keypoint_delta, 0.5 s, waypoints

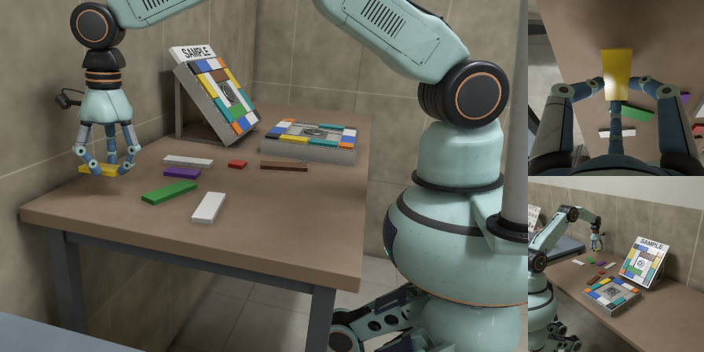R -277 269 710, 0 100 0, 69 0 73, 35, tips 0 -26 146, 23 15 146, -20 12 146. Base. Camera 328, 2 36 93, 100 -6 0

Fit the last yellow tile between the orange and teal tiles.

R588466589512501511491501489t500516493i481486490m516491492 B500500500
